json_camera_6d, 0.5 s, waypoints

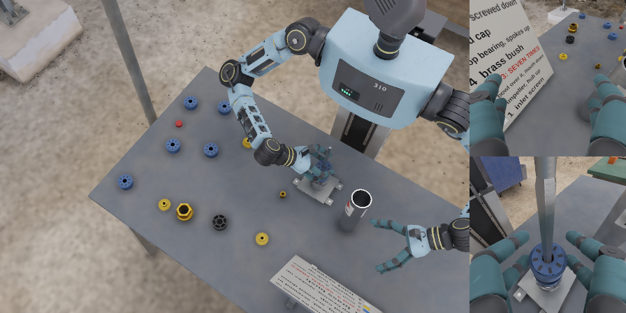R 295 29 1459, 88 19 43, 2 89 -45, 45, tips 19 -30 131, 19 31 131, -19 32 131, -19 -31 131. L 406 251 1267, -85 22 48, 2 -89 45, 112, tips 19 66 131, 19 -66 131, -19 -66 131, -19 66 131. Base. Camera 1477, -3 -45 -89
{"right": {"position": [0.295, 0.029, 1.459], "rotation": [0.467, -0.411, -0.783, 0.025, 0.891, -0.453], "gripper": 0.045, "thumb": [0.019, -0.030, 0.131], "index": [0.019, 0.031, 0.131], "middle": [-0.019, 0.032, 0.131], "ring": [-0.019, -0.031, 0.131]}, "left": {"position": [0.406, 0.251, 1.267], "rotation": [-0.526, -0.393, -0.754, 0.018, -0.892, 0.452], "gripper": 0.112, "thumb": [0.019, 0.066, 0.131], "index": [0.019, -0.066, 0.131], "middle": [-0.019, -0.066, 0.131], "ring": [-0.019, 0.066, 0.131]}, "base": [0.000, 0.000, 0.000]}

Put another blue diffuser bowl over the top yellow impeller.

{"right": {"position": [0.295, 0.036, 1.473], "rotation": [0.479, -0.405, -0.778, 0.023, 0.892, -0.450], "gripper": 0.045, "thumb": [0.019, -0.031, 0.131], "index": [0.019, 0.030, 0.131], "middle": [-0.019, 0.017, 0.128], "ring": [-0.019, -0.017, 0.129]}, "left": {"position": [0.407, 0.251, 1.267], "rotation": [-0.526, -0.393, -0.754, 0.019, -0.892, 0.452], "gripper": 0.112, "thumb": [0.019, 0.066, 0.131], "index": [0.019, -0.066, 0.131], "middle": [-0.019, -0.066, 0.131], "ring": [-0.019, 0.066, 0.131]}, "base": [0.000, 0.000, 0.000]}
